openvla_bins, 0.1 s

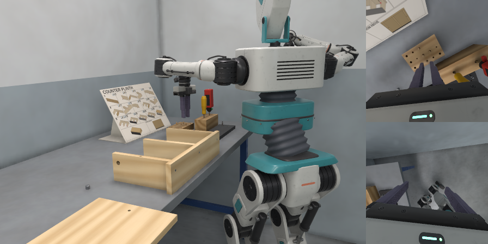R 569 -199 1637, 3 98 21, 74 12 -66, 124. L 15 -38 1687, 4 98 21, 75 -17 64, 20. Base. Camera 420, -3 -98 -21

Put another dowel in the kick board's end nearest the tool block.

128 128 128 128 128 128 246 128 128 128 128 128 128 40 128 128 128
